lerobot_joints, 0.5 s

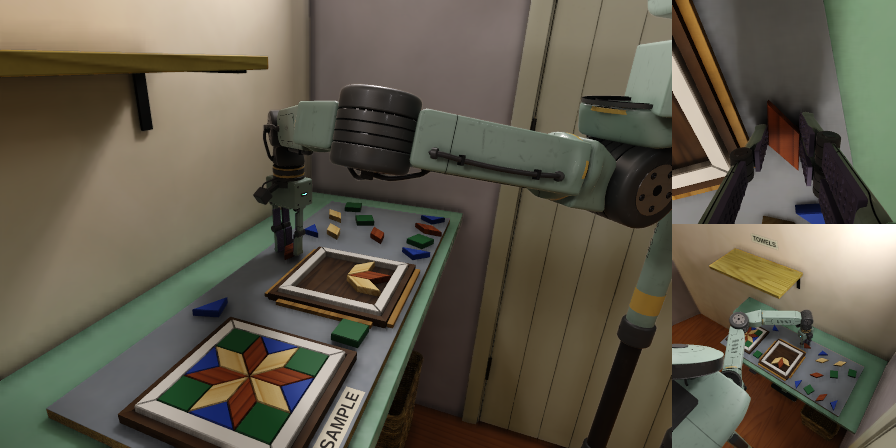R joints -40 102 99 92 78 81 -123, 774 -50 793, 0 0 -100, 96 -29 0, 30. Torso joints 597. Base. Camera 371 670 1164, 36 -86 -37, -92 -39 2
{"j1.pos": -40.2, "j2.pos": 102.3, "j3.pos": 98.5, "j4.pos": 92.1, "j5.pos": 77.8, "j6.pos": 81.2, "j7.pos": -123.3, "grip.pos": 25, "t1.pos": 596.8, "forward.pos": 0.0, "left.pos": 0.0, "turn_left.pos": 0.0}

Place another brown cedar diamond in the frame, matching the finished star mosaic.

{"j1.pos": -46.0, "j2.pos": 105.2, "j3.pos": 94.8, "j4.pos": 98.6, "j5.pos": 75.7, "j6.pos": 83.0, "j7.pos": -127.2, "grip.pos": 19, "t1.pos": 597.9, "forward.pos": 0.0, "left.pos": 0.0, "turn_left.pos": 0.0}
